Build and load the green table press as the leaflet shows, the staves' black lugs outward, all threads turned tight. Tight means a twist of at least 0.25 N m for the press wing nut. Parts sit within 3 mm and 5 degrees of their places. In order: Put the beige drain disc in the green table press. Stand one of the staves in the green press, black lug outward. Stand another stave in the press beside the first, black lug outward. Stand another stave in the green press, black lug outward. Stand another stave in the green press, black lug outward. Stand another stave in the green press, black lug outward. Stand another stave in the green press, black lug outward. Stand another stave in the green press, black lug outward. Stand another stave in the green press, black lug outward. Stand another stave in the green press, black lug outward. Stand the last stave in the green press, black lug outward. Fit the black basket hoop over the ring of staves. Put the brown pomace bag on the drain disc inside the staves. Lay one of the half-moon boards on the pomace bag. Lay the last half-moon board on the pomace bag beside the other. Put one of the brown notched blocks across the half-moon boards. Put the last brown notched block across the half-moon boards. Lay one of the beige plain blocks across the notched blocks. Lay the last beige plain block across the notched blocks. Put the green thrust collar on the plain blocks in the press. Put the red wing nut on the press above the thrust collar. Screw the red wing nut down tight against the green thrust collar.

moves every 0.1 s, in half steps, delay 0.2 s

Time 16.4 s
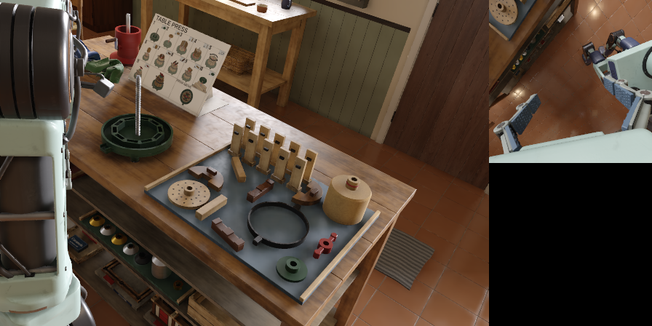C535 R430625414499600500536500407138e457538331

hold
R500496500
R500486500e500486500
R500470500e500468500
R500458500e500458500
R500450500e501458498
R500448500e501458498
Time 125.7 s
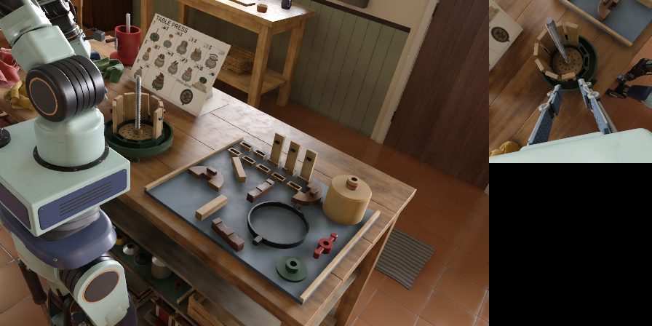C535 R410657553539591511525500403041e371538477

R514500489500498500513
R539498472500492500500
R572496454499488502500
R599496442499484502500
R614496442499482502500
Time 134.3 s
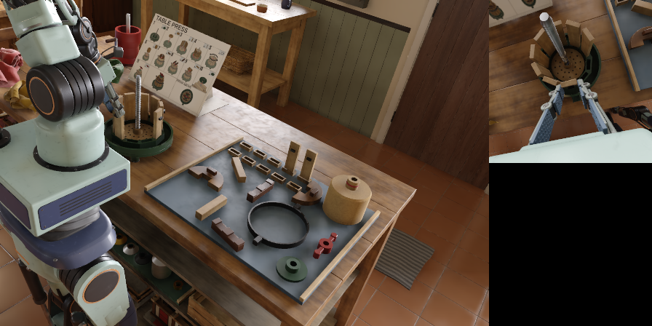C535 R423664543526591532577500437035e385527475

hold
hold
hold
R500502500500500500510
R500502500500500500506
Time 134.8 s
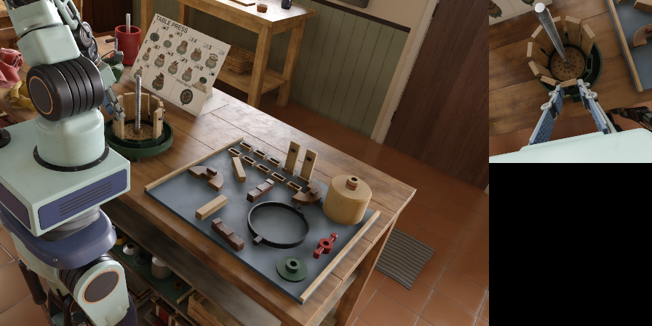C535 R423666543526591532577500436035e385528477

hold
hold
R495490496
R490470489
R488456483
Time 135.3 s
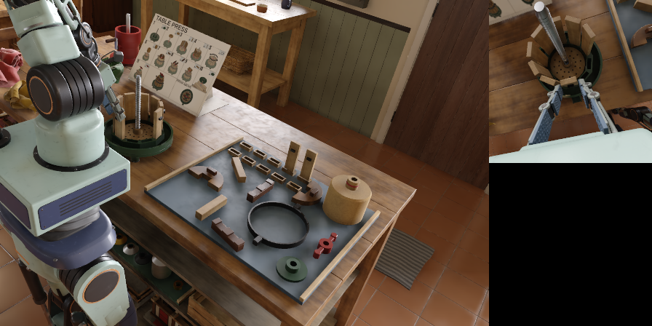C535 R423666543526591532577500436041e385528477

R487452481
R491466487
hold
hold
hold
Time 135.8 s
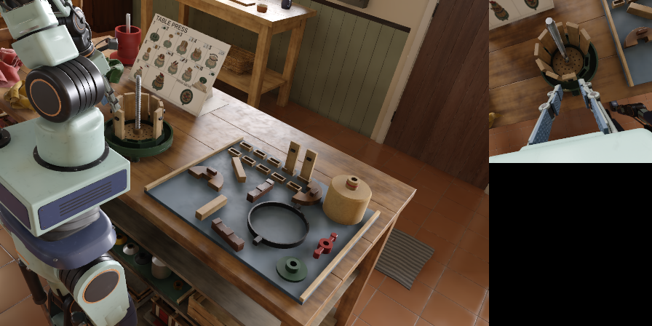C535 R420656539526591532577501437041e383523465

hold
R531498499498500499513
R567496498497500501500
R602494498
R622494497498500504500
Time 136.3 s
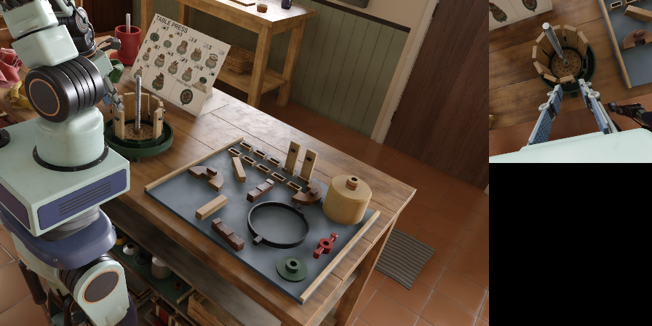C535 R424656539526591531577499437045e384523466

R622494497
R620492498497500501500e598486525
R618494497497500501500e592492520
R618494497497500503500e591496517
R619496495
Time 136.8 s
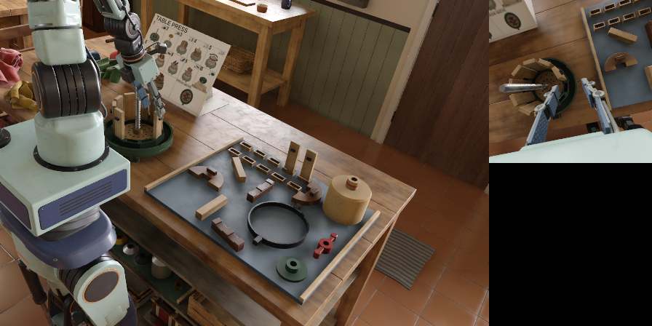C535 R456655538524592529577500437054e411517475

R625496496497500501500
R627500497
R631502496497500501500
R634504495
R634504495499502502500
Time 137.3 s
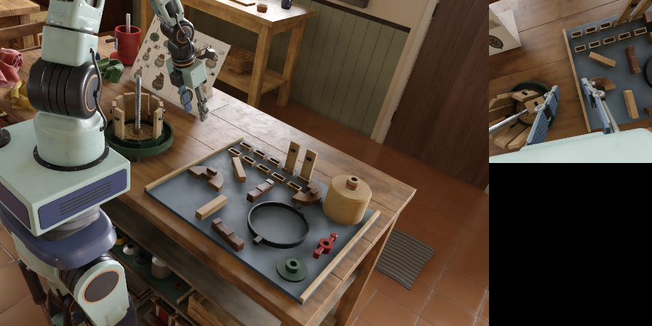C535 R488654538522594527578500437054e435517479

R632506495497502503500
R632510495
R634512495497500501500
R632512495
R630512496497500501500
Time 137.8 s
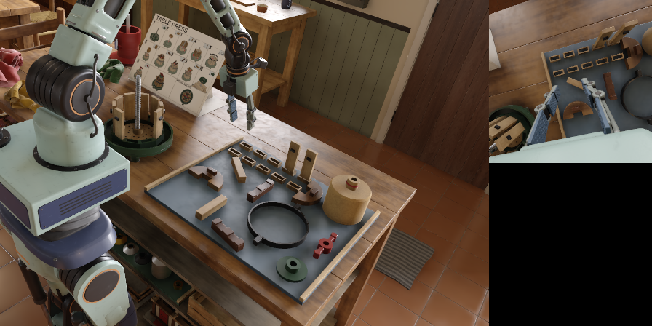C535 R524657537519595524577500437054e458526483

R630512496
R618510497
R592508496500502500500e549554509
R558504498
R526502501
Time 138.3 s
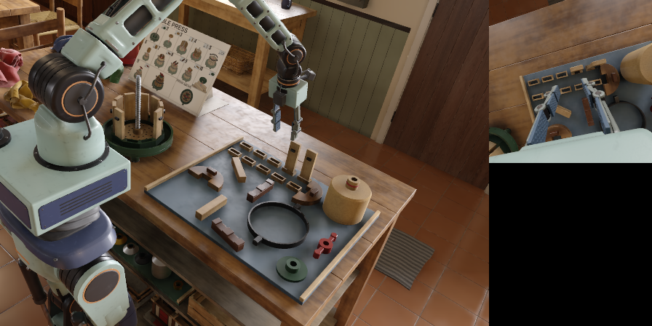C535 R560660535517596521578500437054e481545487

hold
hold
hold
hold
R506528507
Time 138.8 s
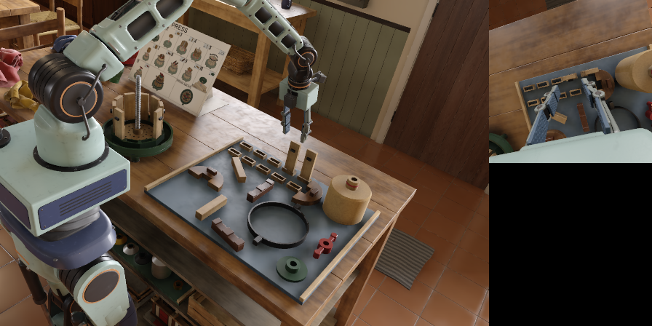C535 R563660535518596522577500437054e483547487

R509554513
R511562514
R511546509
R505524502
hold
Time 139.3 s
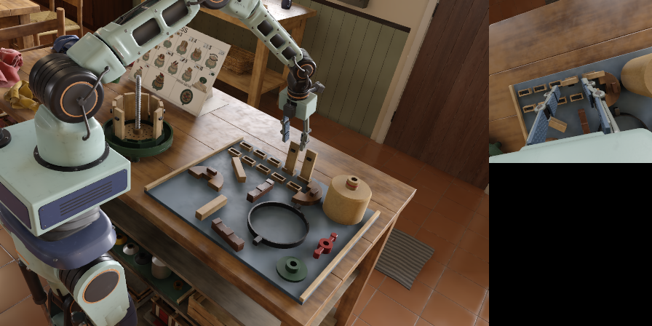C535 R565670538517596521577500437054e486553490

hold
R498500499500500500460
R500500500500500500460
R500500500500500500460
R500500500500500500460
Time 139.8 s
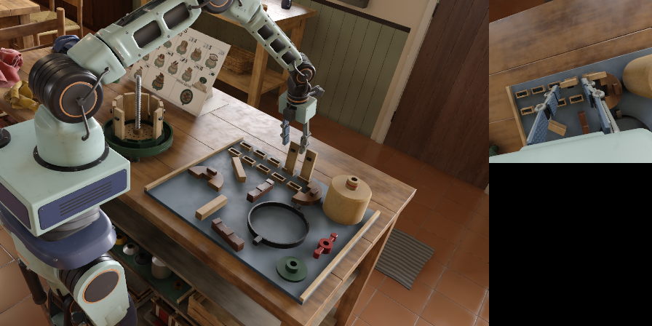C535 R565672538518596522577500437050e487555490

R500500500500500500464
hold
hold
hold
R497472501
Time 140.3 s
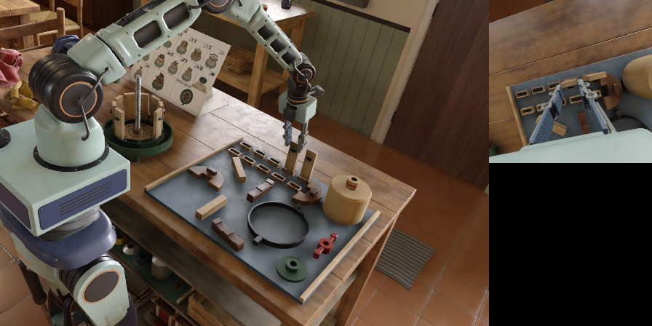C535 R565672538518596522577500437035e487555490

R489442499500498500500
R454426499500492500500
R414432500500484500500
R386442503500480500500
R372452501499480502500
